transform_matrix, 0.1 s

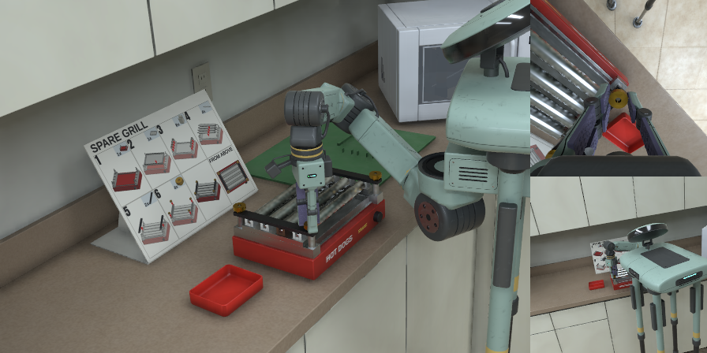R 488 137 136, 0 0 -100, -48 87 0, 26. Base. Camera 32 1466 894, 35 -84 -42, -93 -35 -7
matrix: -0.875 -0.484 0.000 0.488 -0.484 0.875 0.002 0.137 -0.001 0.002 -1.000 0.136; gripper: 0.026
base: 0.000 0.000 0.000

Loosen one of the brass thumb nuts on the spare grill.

matrix: -0.516 -0.857 -0.001 0.487 -0.857 0.516 0.002 0.136 -0.001 0.002 -1.000 0.136; gripper: 0.000
